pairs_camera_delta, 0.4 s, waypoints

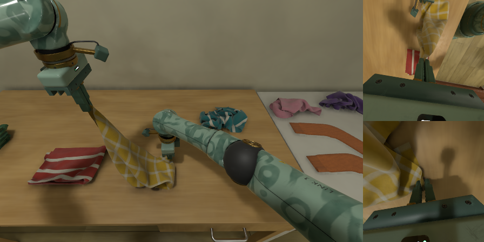R -51 148 687, 1 71 71, -5 -71 70, 9. L -255 -40 424, 0 71 71, 1 71 -71, 2. Base. Head 0 45. Camera 1408, 0 -71 -71

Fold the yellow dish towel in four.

R: position x=+2 y=-8 z=-7 rotation rx=-0.4 ry=+0.0 rz=+0.0 grip=-3 | L: position x=+0 y=+0 z=+0 grip=+1 | base forward=+0 left=+0 turn_left=+0.0 | head pan=-0.1 tilt=+0.0
